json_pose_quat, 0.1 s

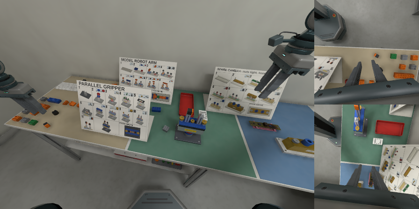R 500 -440 308, 0 0 -100, 97 -24 0, 38. L 521 635 155, -1 0 -100, 1 100 0, 38. Base. Head 0 46. Camera 135 1 609, 69 0 -72, 0 -100 0
{"right": {"position": [0.500, -0.440, 0.308], "rotation": [0.001, -0.787, -0.617, 0.001], "gripper": 0.038}, "left": {"position": [0.521, 0.635, 0.155], "rotation": [0.003, -0.006, -1.000, 0.002], "gripper": 0.038}, "base": [0.000, 0.000, 0.000], "head": [0.000, 0.801]}

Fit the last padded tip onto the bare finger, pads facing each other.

{"right": {"position": [0.500, -0.440, 0.307], "rotation": [0.000, -0.787, -0.617, 0.001]}, "left": {"position": [0.524, 0.667, 0.131], "rotation": [-0.001, 0.240, -0.971, -0.001]}}
